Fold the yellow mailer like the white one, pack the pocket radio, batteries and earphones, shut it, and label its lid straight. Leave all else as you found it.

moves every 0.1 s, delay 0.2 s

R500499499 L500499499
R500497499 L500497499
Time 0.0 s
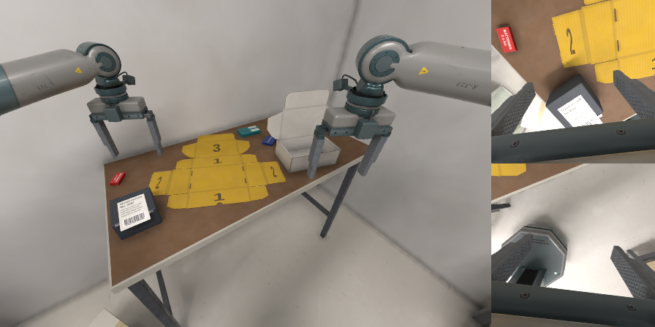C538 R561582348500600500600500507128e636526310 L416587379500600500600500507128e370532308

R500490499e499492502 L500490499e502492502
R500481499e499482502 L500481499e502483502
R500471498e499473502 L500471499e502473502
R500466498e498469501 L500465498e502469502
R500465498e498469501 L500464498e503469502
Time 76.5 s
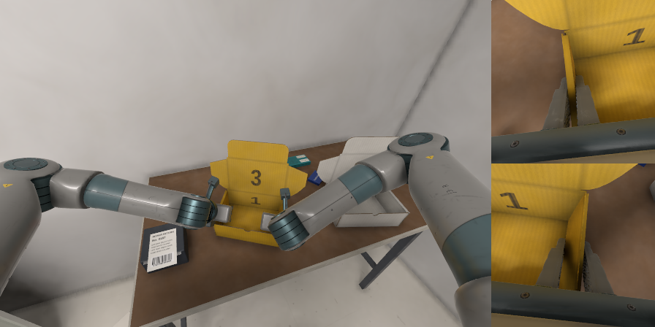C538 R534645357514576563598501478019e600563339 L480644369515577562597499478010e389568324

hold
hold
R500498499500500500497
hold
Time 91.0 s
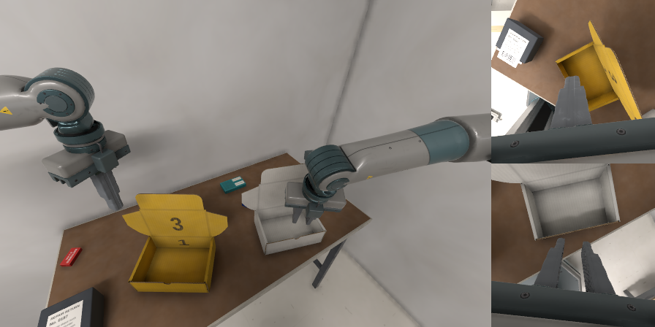C538 R543621340504597526599500486028e624540325 L423592329491600498534505594000e355529289

B529436453
B528440455
B526445459
B524451463
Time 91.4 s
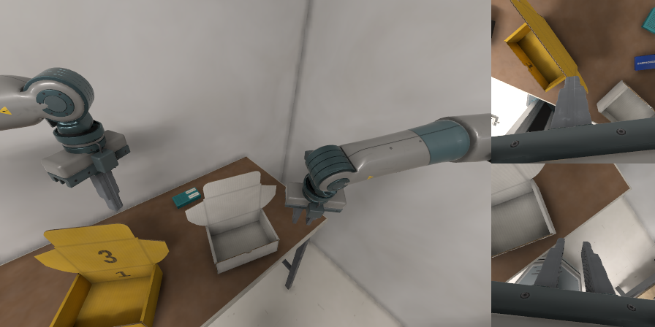C538 R543621340504597526599500486028e619540324 L422591329491600498534505594000e350529285

B521457468
B518465473
B513473480
B509482486
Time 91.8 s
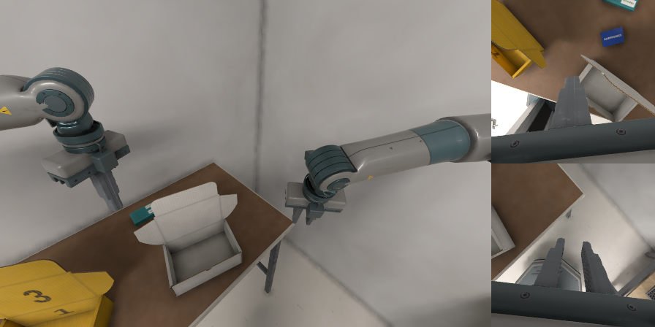C538 R543621340503597526599500486028e623540324 L422591329491600498534505594000e353529289

B505491493
hold
hold
hold
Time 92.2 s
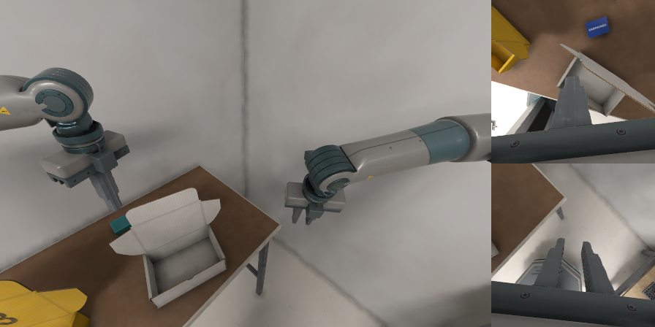C538 R543621340503597526599500486028e623540325 L422591329491600498534505594000e353529289

hold
hold
hold
hold
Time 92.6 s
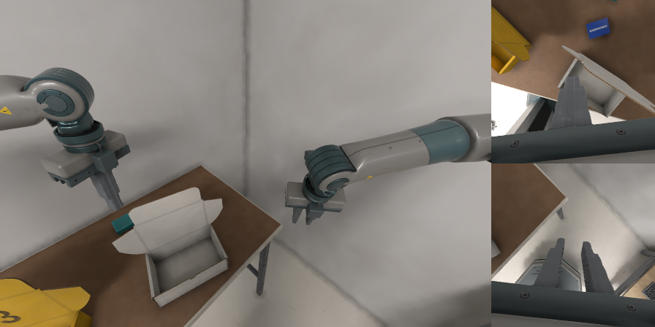C538 R543621340504597526599500486028e624540325 L423591330491600498534505594000e354529289

hold
L494508505500496500540
L487517513500491501540
L479530523500484501540
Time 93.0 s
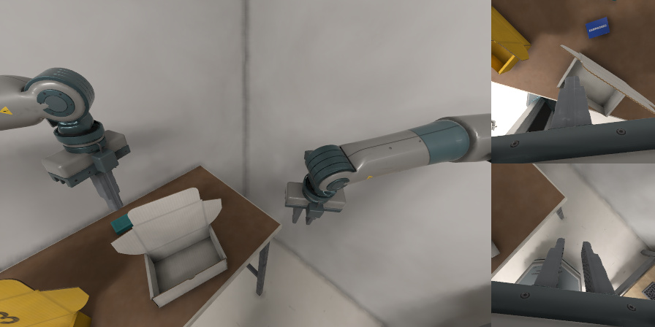C538 R543621340504597526599500486028e624540325 L422592330491600498533505594027e354529290

L473538530501480502540
L469543534501477502540
L467546535502477502520
L466547535502476503500e501520507
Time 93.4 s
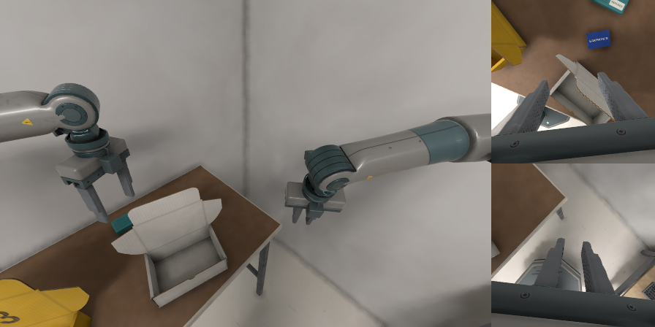C538 R543621340504597526599500486028e624540325 L415603339490599496515506599092e353535290

L467547535502476503500
L467546536502476503500
L467546536502476502500
L467546536502476502500
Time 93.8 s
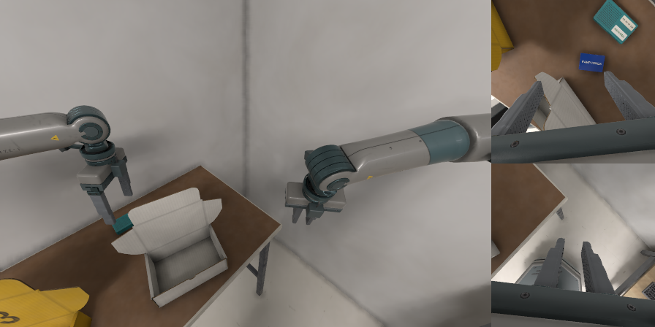C538 R543621340504597526599500486028e624540325 L403620352489599494484505599100e354542292

L467547536502476502500
L467546536502476503500
L467546537502476503500
L468546537502476503500
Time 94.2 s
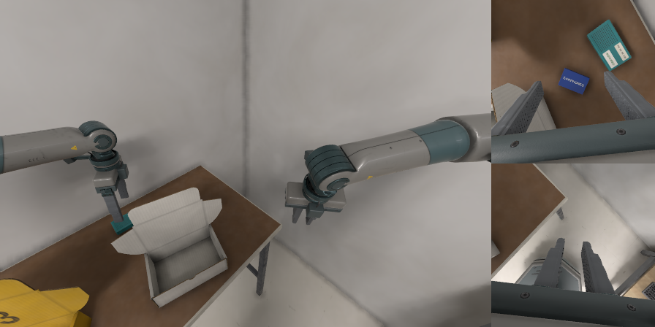C538 R543621340504597526599500486028e624540325 L394633362489599492462504592100e356550297

L468547536502476502500e522524526
L470548533502477502500
L472549529502480502500
L480545519502486502500
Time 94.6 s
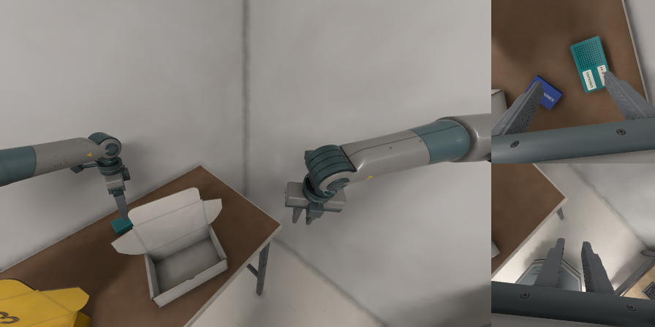C538 R543621340504597526599500486028e624540325 L382651375489599489436502577100e362557304

L487538509
L495524501
hold
hold
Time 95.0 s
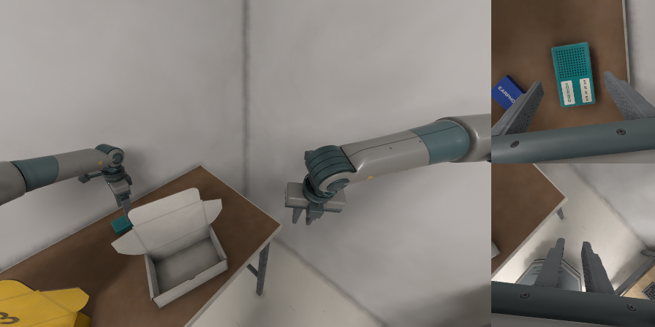C538 R543621340504597526599500486028e624540324 L377662379489599489429500570100e367565308

hold
L501499500500500500500
hold
hold
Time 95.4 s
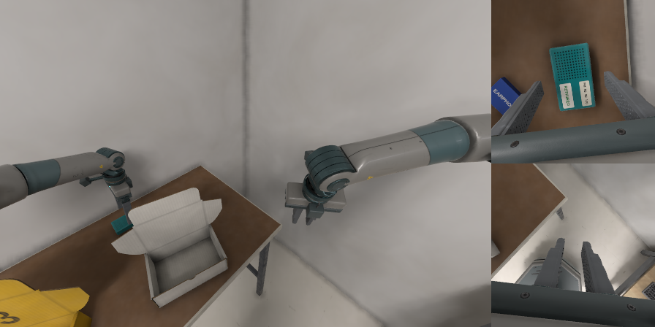C538 R543621340504597526599500486028e624540325 L377663379489599489429500571100e367566308

hold
L501510498
L501521498
L500530497
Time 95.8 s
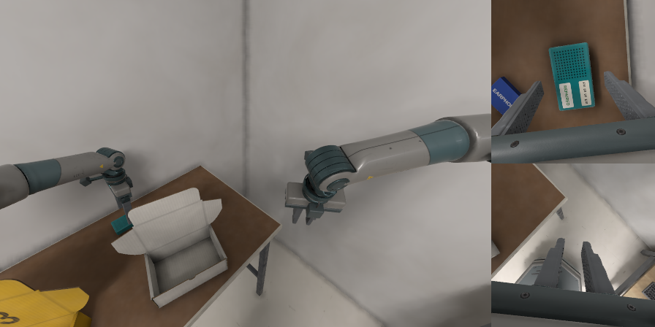C538 R543621340504597526599500486028e624540325 L377664379489599489429500570100e367566308

L499529497
L499519497
hold
hold
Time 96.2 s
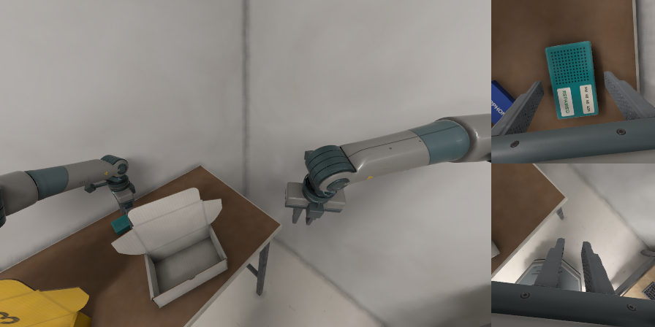C538 R543621340504597526599500486028e624540324 L377674378489599489429500571100e369571309

hold
L501499499500500500466
hold
hold
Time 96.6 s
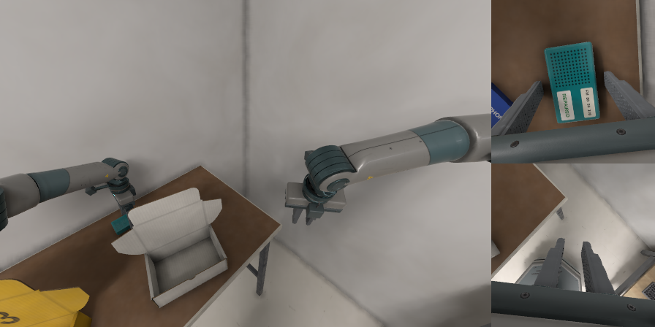C538 R543621340504597526599500486028e624540325 L377674378489599489429500571100e369572309

hold
hold
L500499499500500500495
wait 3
L500487498
L499475496500501500500
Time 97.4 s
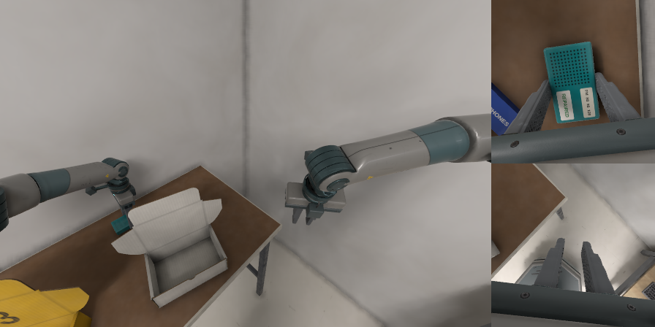C538 R543621340504597526599500486028e624540325 L377674378489599489429500570070e369572309

L495459486501506500500
L491449474501513499500
L486445462502518498500
L484443456501522497500
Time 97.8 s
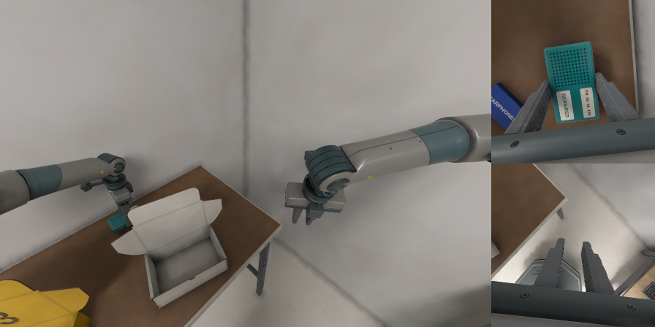C538 R543621340504597526599500486028e624540324 L376664375488599490433499574070e363565304

L482444453501523497500
Re498501501 L482444452501524498500e465473446
L482445452501524498500e468477444
L483444452501524498500e472480444
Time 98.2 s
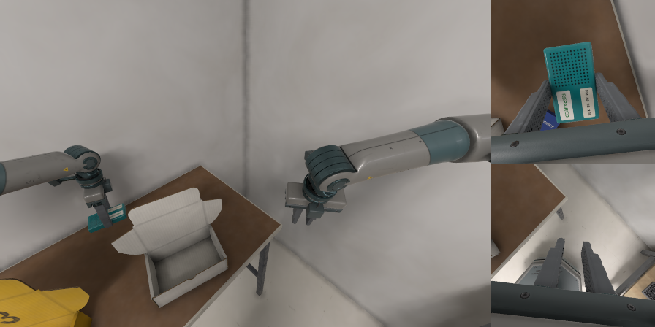C538 R543621340504597526599500486028e624540325 L370644360489599496456499590070e349556287

L483445451501524498500e475484442
L483444450501524498500
L484446449501524498500
L486447448500524498500
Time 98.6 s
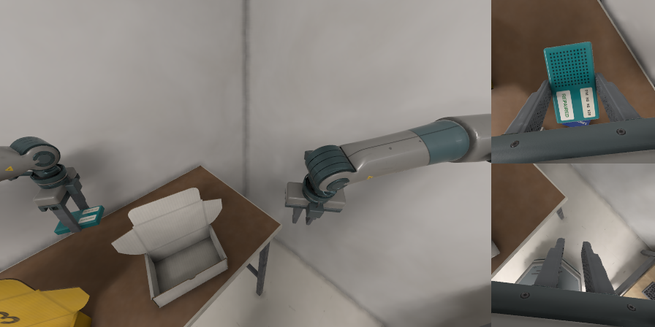C538 R543621340504597526599500486028e624540325 L364629346490600501479497598070e340550267

L489448446500524499500
L491449445500525499500
L493450443500525500500
L494452441499525500500
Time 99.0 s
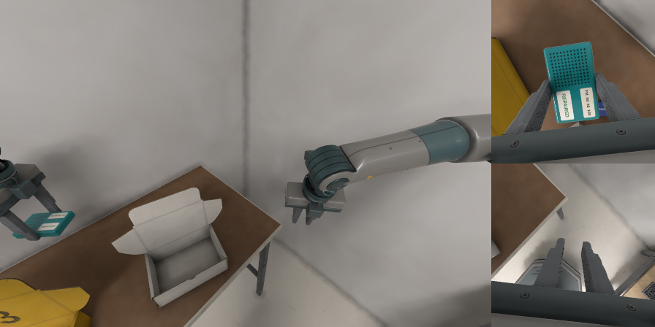C538 R543621340504597526599500486028e624540325 L360613330493600504505496600070e335550247

L494453439499525501500
L495455438499525501500
L496459436499525501500
L496465434499525501500e505521455
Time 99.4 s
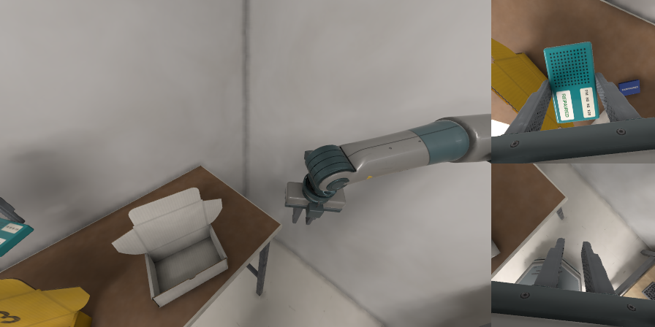C538 R543621341504597526599500486028e624540325 L357596309494600507536496593070e334553230

L497474431499526502500e506524451
L497483428500526502500e511523444
L498494426500525503500e516521435
L498504426500524503500e522518424
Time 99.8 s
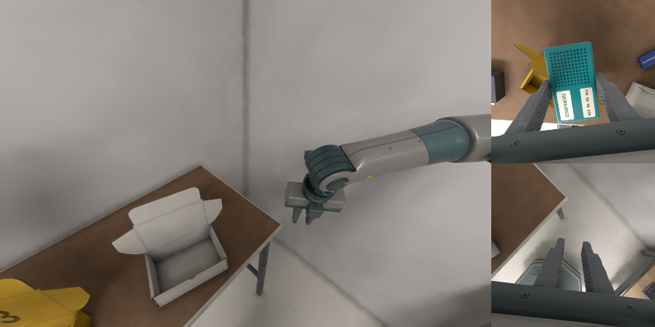C538 R543621341504597526599500486028e624540325 L356589290494599509558497581070e336561213

L499518429500524504500e530514415
L499529435500524504500e539504409
L500543449501523504500e545492412
L500554464501521503500e543488427
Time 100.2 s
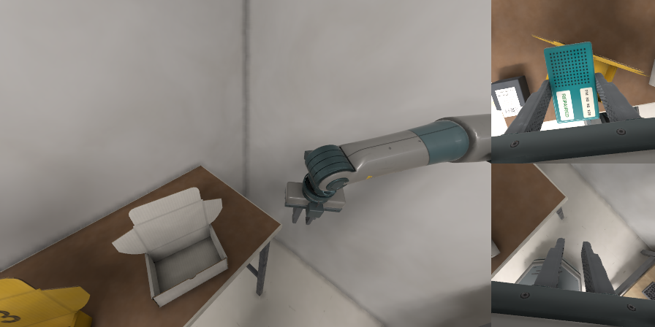C538 R543621341504597526599500486028e624540325 L355593268493599511578499563070e344566187

L501564482501518502500e532495451
L502569497500515501500e517505475
L502571507500513500500e506511493
L503572512500512500500e499511502
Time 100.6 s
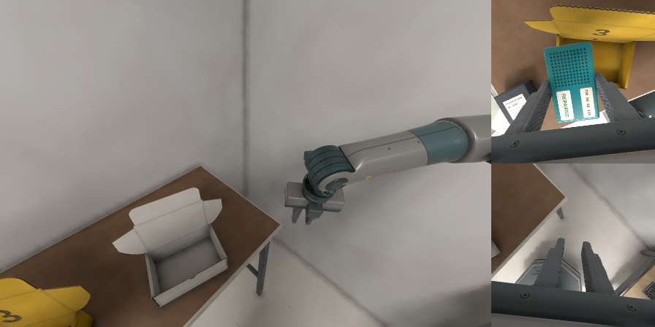C538 R543622341504597526599500486028e624540326 L354613260493599514589500545070e355564168

L502571513501511500500e496510508
L503568512501510500500e494511510
L503558510501508500500e493510512
L503545508501507500500e493507513
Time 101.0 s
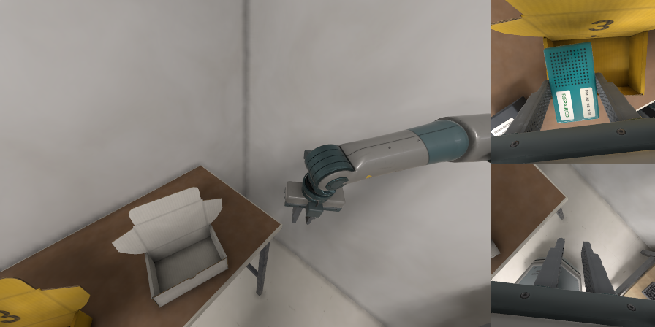C538 R543621341504597526599500486028e624540325 L355636264495599514595500533070e355567169

L502527505e495504509
Le498503505
hold
hold
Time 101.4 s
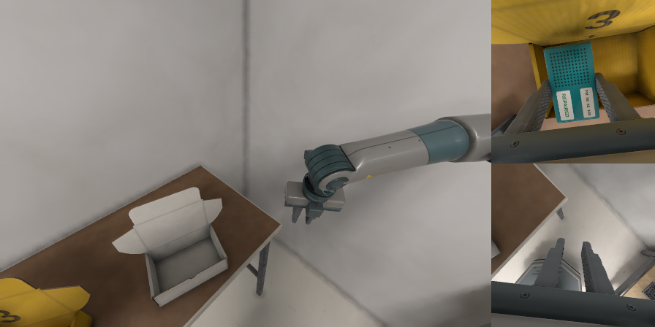C538 R543621341504597526599500486028e624540325 L355649266496599515596500527070e353569171

hold
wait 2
L501498500
L502498501
hold
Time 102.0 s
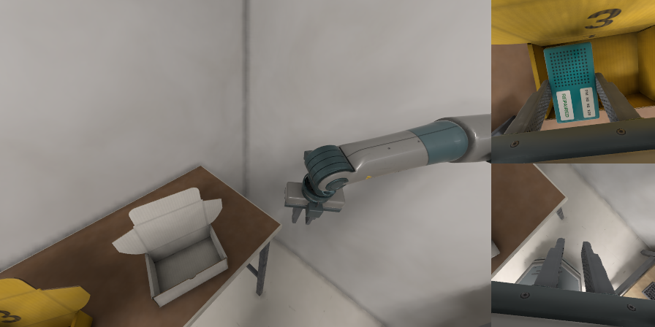C538 R543622341504597526599500486028e624540326 L355649266496599515596500527070e354570171

hold
L501498499
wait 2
L500510500
L500522502
